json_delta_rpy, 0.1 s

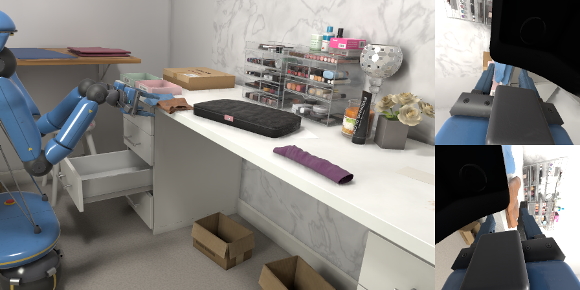R 597 -253 763, 97 -1 -26, 26 0 97, 60. L 597 -130 762, 97 -1 -26, -26 0 -97, 55. Base. Camera 1 -1637 1126, 52 79 -32, 85 -53 6

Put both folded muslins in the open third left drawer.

{"right": {"position": {"x": 6.9, "y": -0.1, "z": -0.7}}, "left": {"position": {"x": 7.4, "y": 0.0, "z": -1.4}, "grip": 0.61}}
